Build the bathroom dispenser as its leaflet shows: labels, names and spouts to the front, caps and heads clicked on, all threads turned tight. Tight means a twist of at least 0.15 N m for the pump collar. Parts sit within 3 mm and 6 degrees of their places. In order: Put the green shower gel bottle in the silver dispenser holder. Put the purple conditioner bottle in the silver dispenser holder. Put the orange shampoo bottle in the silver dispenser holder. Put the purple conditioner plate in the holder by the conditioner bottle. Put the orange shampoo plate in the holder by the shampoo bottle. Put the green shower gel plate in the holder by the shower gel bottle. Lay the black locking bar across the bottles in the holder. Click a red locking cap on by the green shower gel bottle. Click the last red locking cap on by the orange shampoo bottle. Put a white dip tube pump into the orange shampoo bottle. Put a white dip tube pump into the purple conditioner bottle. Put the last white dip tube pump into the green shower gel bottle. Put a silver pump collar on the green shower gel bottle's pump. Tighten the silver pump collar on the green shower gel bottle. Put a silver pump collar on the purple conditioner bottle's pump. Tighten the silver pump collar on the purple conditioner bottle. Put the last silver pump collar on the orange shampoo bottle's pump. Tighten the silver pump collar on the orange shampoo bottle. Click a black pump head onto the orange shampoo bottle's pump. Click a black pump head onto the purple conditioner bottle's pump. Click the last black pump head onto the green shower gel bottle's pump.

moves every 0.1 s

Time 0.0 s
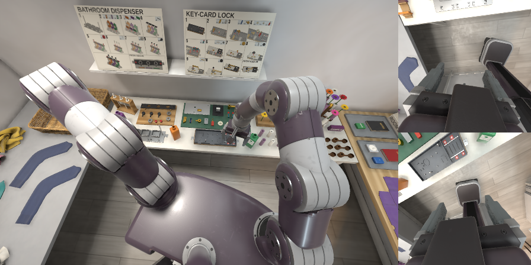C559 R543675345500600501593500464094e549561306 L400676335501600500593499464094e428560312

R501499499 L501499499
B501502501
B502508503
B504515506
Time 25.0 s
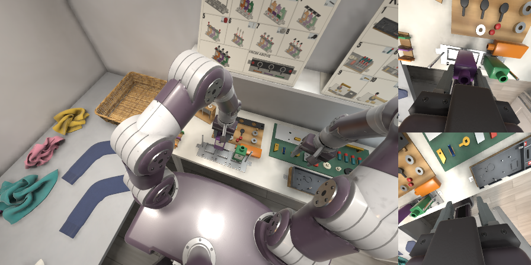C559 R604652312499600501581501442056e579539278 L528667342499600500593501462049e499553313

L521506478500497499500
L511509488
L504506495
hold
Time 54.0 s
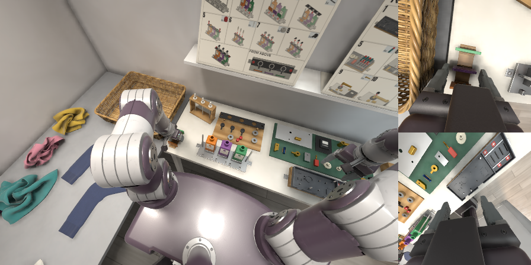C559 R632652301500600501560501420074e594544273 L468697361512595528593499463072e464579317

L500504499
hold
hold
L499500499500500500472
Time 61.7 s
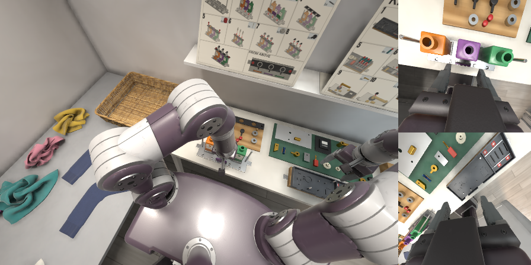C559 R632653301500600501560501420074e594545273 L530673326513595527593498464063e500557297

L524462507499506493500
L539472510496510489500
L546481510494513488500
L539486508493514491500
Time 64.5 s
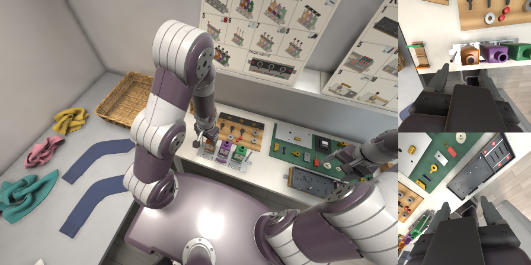C559 R632652301500600501560501420074e594545273 L507666340507599510581500442072e494542317

L445514499506492497500
R500498500 L444514506505491496500
R499499500 L445514513505491496500
L445514517505491497500
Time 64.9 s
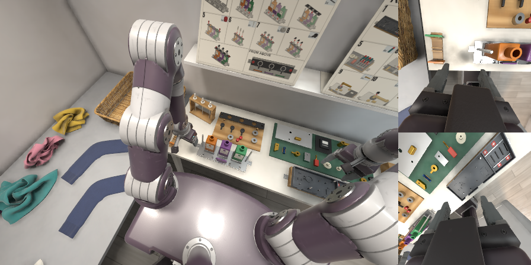C559 R632652301500600501560501420074e594545272 L485672343511598518588499452072e480546327

L447515518506491497500
L450519517506491498500
L460527514505493499500
L471534510503496500500
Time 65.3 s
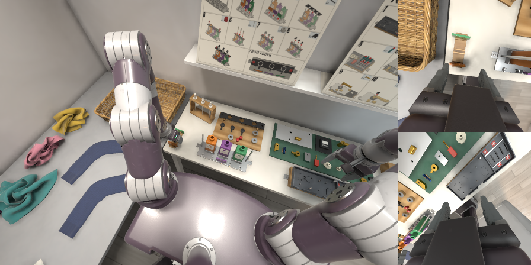C559 R632652301500600501560501420074e594545272 L467682349513596526592498462072e460556338

L484531506502498501500
L493522502
L498511500
Le502504488
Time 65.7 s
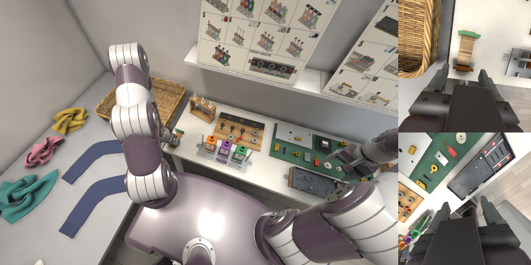C559 R632652301500600501560501420074e594545272 L464690350512595527593499462072e455567344

hold
Le502498485
hold
hold
L499506499
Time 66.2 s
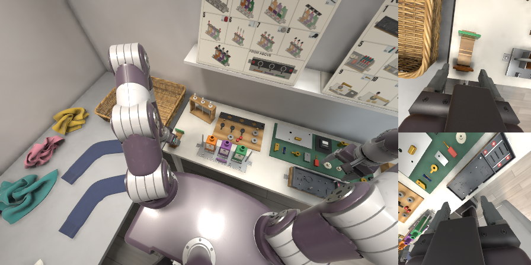C559 R632652301500600501560501420074e594545272 L464690350512595527593499463072e455567344

L498511499500500501500
L498515499
L498515499499499501500
L499513499
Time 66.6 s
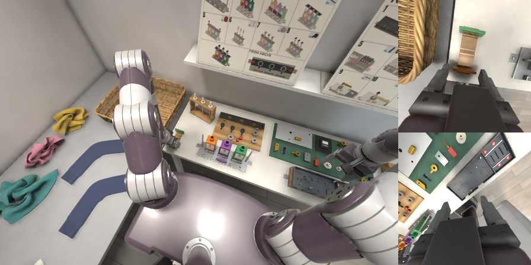C559 R632652301500600501560501420074e594545272 L464697350510596526593500463072e455573347

L499509499
hold
hold
L500499499
L500499499501500500472
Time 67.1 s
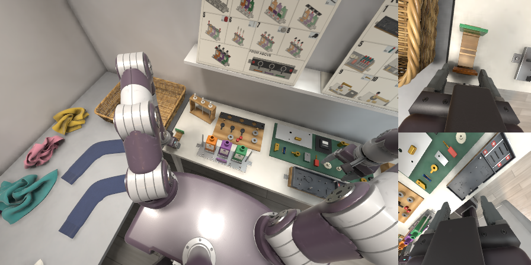C559 R632652301500600501560501420074e594545272 L463698350510596526593500463072e455576348

hold
hold
hold
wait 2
L500494499
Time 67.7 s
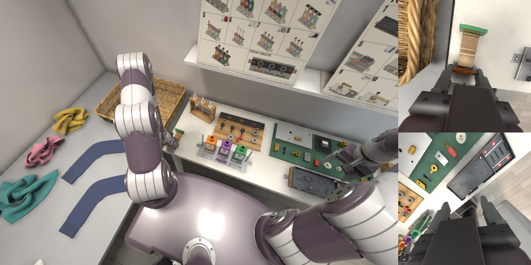C559 R632652301500600501560501420074e594545272 L463698350510596527593500463055e455576348

L500489499500500501500
L499488499499500505500
L498490499499500508500
L501493498499500508500
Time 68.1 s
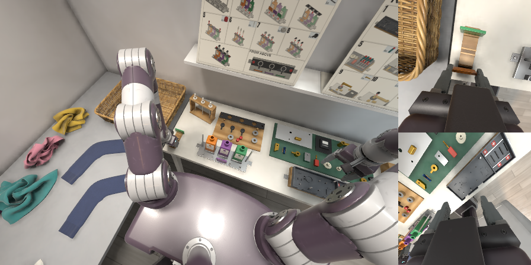C559 R632652301500600501560501420074e594545272 L463694350505596526593506463055e459571347

L506494497500501507500
L516496494500500503500
L526496490500500499500
L537496486500500497500
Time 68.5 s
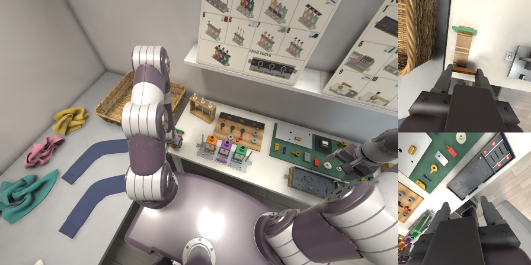C559 R632652301500600501560501420074e594545272 L470692348499597526592510463055e470569346

Re500499500 L545496483500500496500e549498488
Re501499500 L550496481500500495500e553497479
L550496481500500495500
L550496481500500495500
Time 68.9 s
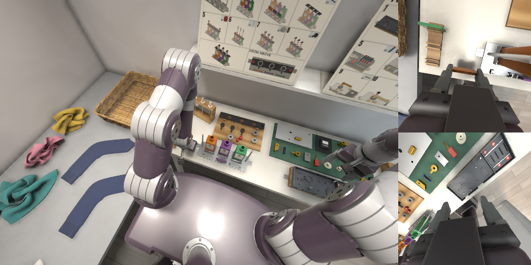C559 R632652301500600501560501420074e594544272 L489691341504596527593506464055e492568339

L549497481500500494500
L546499483500500494500
L540502485499500495500
L527506490
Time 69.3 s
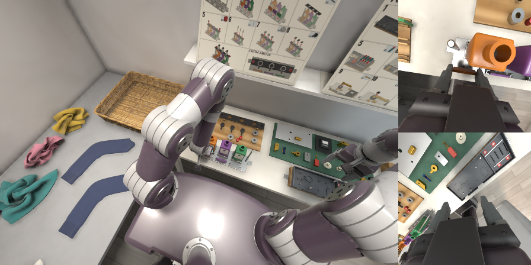C559 R632652301500600501560501420074e594544272 L508691334509596527594501465055e510567327

L514508494
L505506498
L501502499
hold
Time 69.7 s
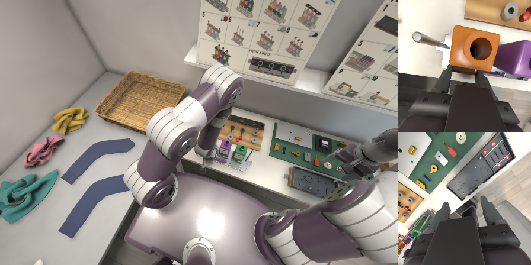C559 R632652301500600501560501420074e594544272 L512693333510596526593500464055e514570325

hold
hold
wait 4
L498501500
L496504500501500500500
